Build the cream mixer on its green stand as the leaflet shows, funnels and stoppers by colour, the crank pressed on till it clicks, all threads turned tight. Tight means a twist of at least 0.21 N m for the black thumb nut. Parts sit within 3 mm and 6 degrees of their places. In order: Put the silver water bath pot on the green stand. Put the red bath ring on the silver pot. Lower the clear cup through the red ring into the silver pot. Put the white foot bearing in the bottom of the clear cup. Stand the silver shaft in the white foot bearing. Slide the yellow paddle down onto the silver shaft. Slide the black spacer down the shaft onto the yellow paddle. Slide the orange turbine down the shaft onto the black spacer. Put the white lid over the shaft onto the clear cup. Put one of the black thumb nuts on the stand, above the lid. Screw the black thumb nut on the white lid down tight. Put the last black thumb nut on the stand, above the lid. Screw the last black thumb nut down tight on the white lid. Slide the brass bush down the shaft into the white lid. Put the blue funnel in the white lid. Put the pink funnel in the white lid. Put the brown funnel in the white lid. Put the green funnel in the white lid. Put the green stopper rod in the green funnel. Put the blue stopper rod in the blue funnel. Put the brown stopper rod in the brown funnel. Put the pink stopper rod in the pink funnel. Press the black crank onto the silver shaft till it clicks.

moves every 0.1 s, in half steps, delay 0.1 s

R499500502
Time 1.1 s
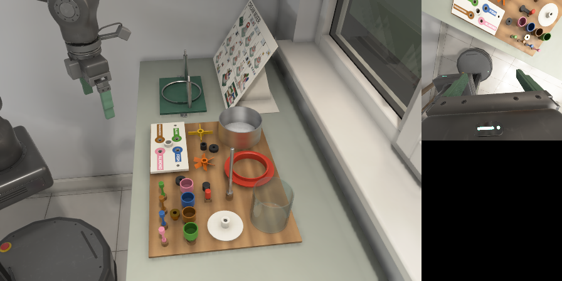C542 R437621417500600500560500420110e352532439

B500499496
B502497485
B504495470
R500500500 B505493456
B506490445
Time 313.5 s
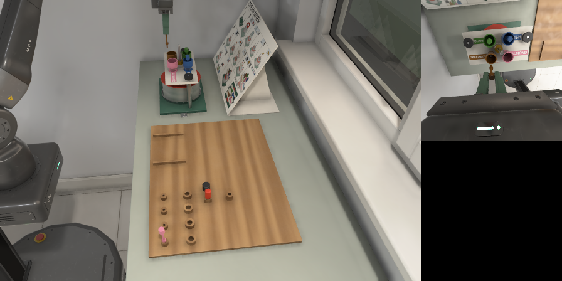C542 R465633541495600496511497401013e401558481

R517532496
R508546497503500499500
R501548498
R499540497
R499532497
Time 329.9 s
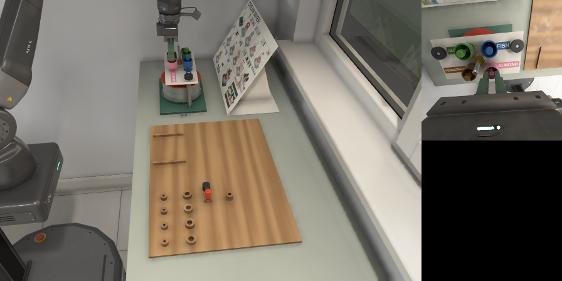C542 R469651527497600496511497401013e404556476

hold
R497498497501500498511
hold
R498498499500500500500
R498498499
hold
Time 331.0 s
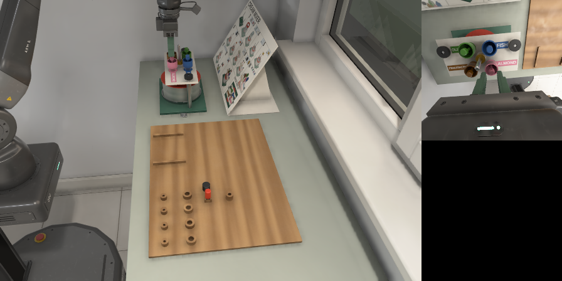C542 R469645527497600496511497401024e403555475

R505454472500506500500
R511486446500512500514
R520508420500522500500
R523518401501532498500
R523520395501536498500
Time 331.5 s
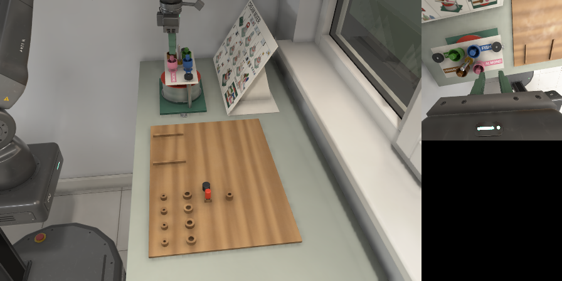C542 R472639514497600497499497400037e401551468

R522520399501538498500
R521520405500540500500
R522518410500540500500
R521516411501538498500
R520516413501538498500
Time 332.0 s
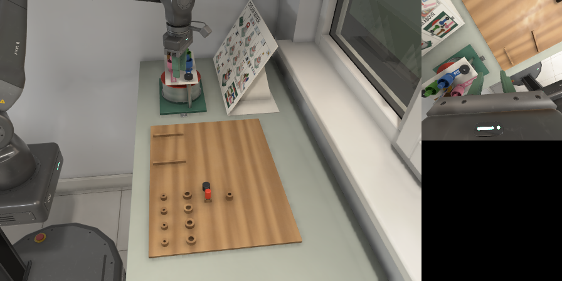C542 R479645489497600499463498407038e404547457

R519516417501538498500
R519516417499540497500
R519518417498540499500
R519518417498538499500
R519520417501538498500
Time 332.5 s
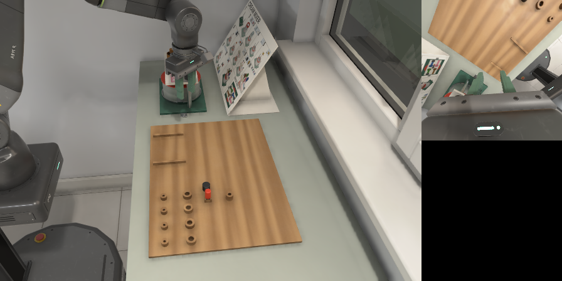C542 R485650467498600500432499426038e407546448

R519520417501538498500
R520522415498540499500
R522526414498540499500
R522530410499538497500
R522534403499538497500
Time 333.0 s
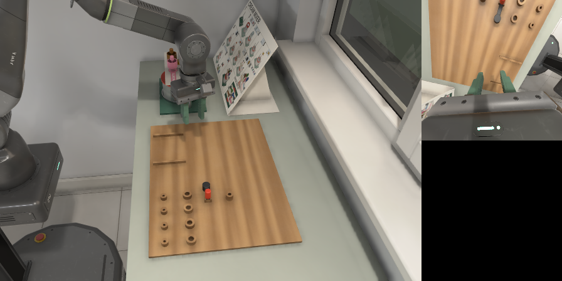C542 R491656444499600501410499455038e413547440

R523540401499536497500
R524546404498534499500
R521554411498528499500
R519556421498520499500
R510546448500512500500
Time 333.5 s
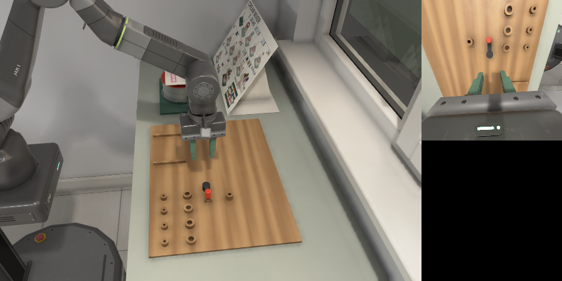C542 R497669419500600500401500484038e423553430

R504532474
R501516492
hold
hold
R497498501
hold
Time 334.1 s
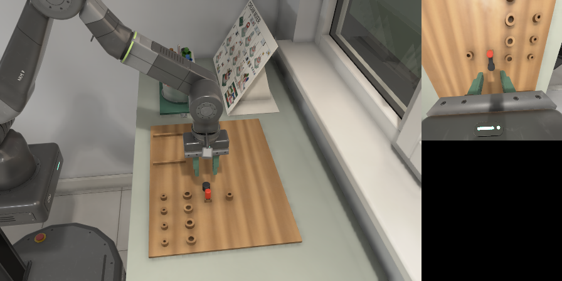C542 R499675413499600500401500488038e429557427

hold
R497498503
hold
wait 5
R499508502
R499520502
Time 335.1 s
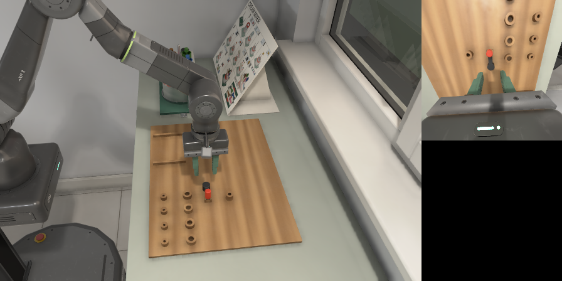C542 R499676414500600500401500488038e429557427

R500540500
R500554500501502498500
R498554499
R498546499
R500532500
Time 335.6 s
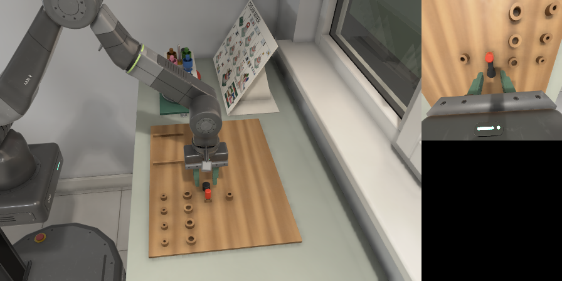C542 R499687414500600501401500489038e434562427

R497520501
R497508501
hold
hold
R500498500500500500462
hold
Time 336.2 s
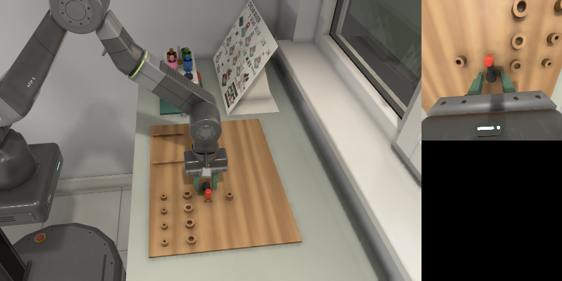C542 R499691414500600501401500489038e437565427

hold
hold
hold
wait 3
R497490501
R497476503
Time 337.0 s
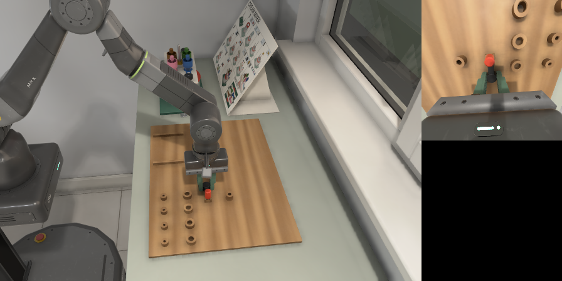C542 R499691414500600501401500489021e437565427

R493456517
R493438534
R488430556
R484432571
R481436583
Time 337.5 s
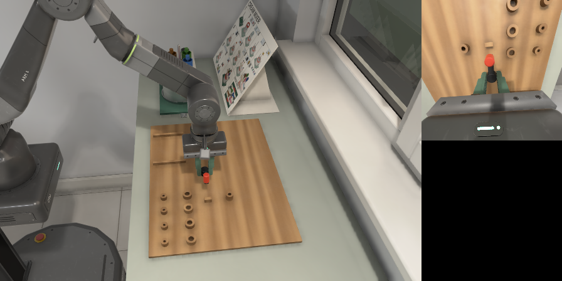C542 R498679421500600500401500489021e429558430

R481442589
R482448592
R481450594
R479452593
R479454595
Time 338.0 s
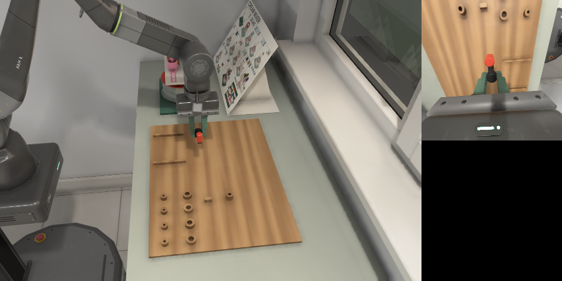C542 R493664445500600500401500489021e418551440

R480456596500500500500
R480458596
R480460596
R480460596
R478460597
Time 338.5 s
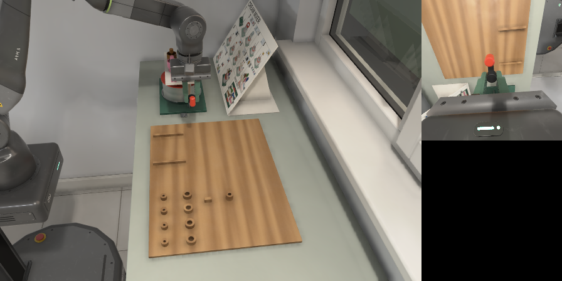C542 R488653470500600500401500489021e410548450

R478462597
R480462598
R480464596
R480464598
R480466598
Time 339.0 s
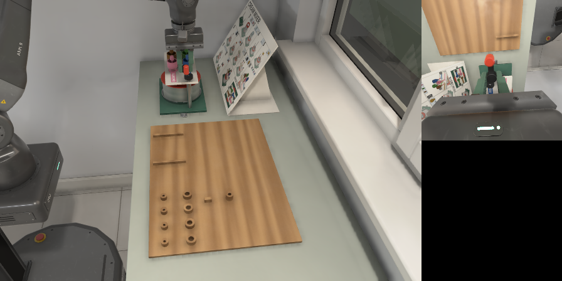C542 R483643497500600500401500489021e405549459

R480466598
R480468596
R479472593
R481480583
R486492557
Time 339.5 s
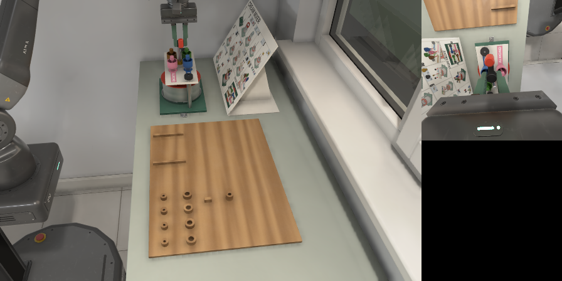C542 R477634524500600500401500489021e404554471

R492502529
R495504511
hold
hold
R497496497500502500500
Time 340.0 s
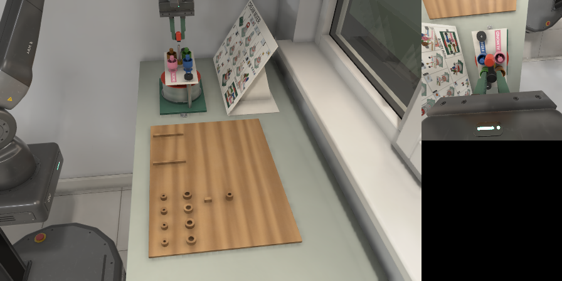C542 R476634533500600500401500489021e404556476

hold
R499498497
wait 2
R500498496
R500498494
hold
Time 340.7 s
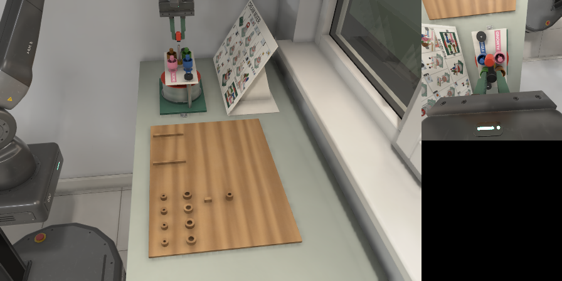C542 R476634532500600500401500489021e404557476

hold
hold
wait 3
R497506503
R494514509500498500500
R495520511
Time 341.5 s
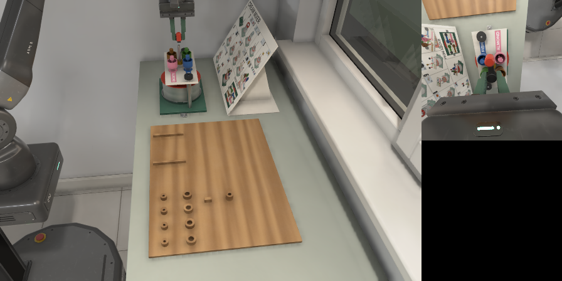C542 R476635533500600500401500489021e405557476

R496522509
R496524505
R497522501
R498518499
R499514497
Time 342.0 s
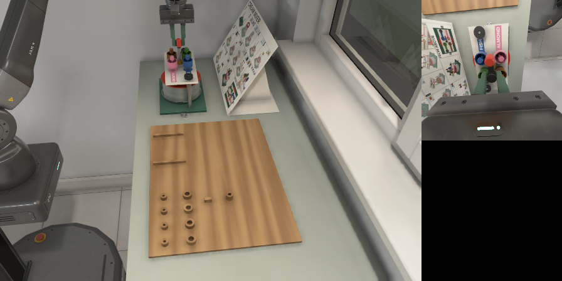C542 R475642535500600500401500489021e405559478

R497508497
hold
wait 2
R499504497
R499510497
R499514497
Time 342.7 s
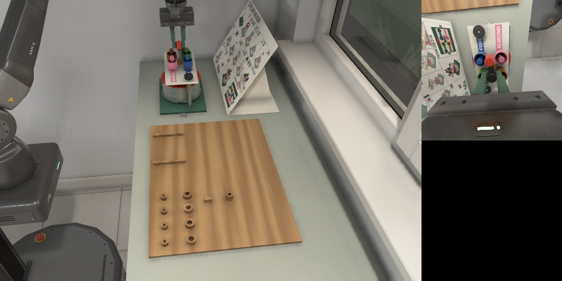C542 R475643535500600500401500489021e406559479

R499518497
R497522497
R497524497
R499526497
hold
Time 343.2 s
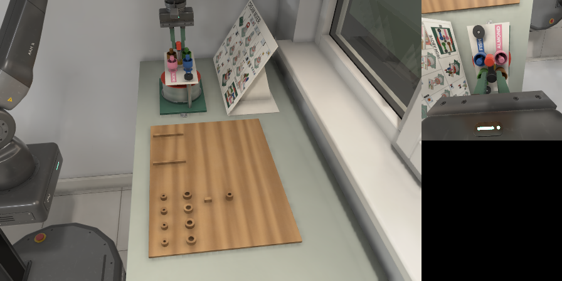C542 R475644535501600501401501489021e406559479

hold
R499518497
R499512497
R499506497
R499500497
hold
R497500497
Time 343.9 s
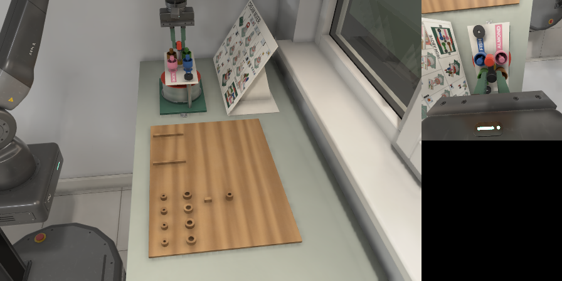C542 R475644535500600500401500489021e406559479

hold
hold
R497500497500500500513
hold
hold
hold
